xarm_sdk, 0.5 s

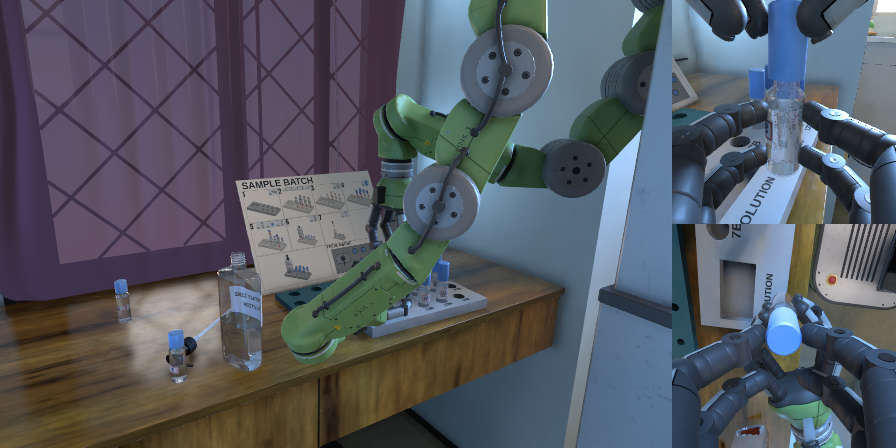R 345 134 929, 0 0 -100, -99 -15 0, 20, tips 18 -18 147, 18 18 147, -18 18 146, -18 -18 147. L 346 123 849, 35 -94 0, -94 -35 0, 20, tips 18 18 146, 18 -18 146, -18 -18 146, -18 18 146. Base. Camera -347 646 1206, 85 -47 -25, -48 -88 1
right.set_servo_cartesian([344.9, 134.4, 929.1, -180.0, -0.1, -81.4])
right.set_gripper_position(137)
right.move_thumb(18.5, -18.0, 147.1)
right.move_index(18.4, 18.4, 147.2)
right.move_middle(-18.4, 17.9, 146.4)
right.move_ring(-18.4, -18.4, 146.5)
left.set_servo_cartesian([345.9, 122.6, 849.4, -11.4, -89.9, 122.0])
left.set_gripper_position(135)
left.move_thumb(18.4, 18.2, 145.8)
left.move_index(18.4, -17.8, 146.0)
left.move_middle(-18.4, -18.2, 145.8)
left.move_ring(-18.4, 17.7, 146.0)
base.move(0.0, 0.0, 0.0)

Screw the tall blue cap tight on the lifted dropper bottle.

right.set_servo_cartesian([356.4, 130.9, 928.7, -180.0, 0.0, -119.6])
right.set_gripper_position(18)
right.move_thumb(18.4, -0.9, 139.6)
right.move_index(18.4, -5.7, 136.6)
right.move_middle(-18.4, -3.9, 137.1)
right.move_ring(-18.4, 3.5, 137.1)
left.set_servo_cartesian([346.2, 122.8, 849.3, -9.4, -89.9, 120.0])
left.set_gripper_position(38)
left.move_thumb(18.5, 4.6, 140.6)
left.move_index(18.4, 3.9, 136.6)
left.move_middle(-18.4, 2.5, 136.9)
left.move_ring(-18.4, -2.3, 138.0)
base.move(0.0, -0.1, 0.0)
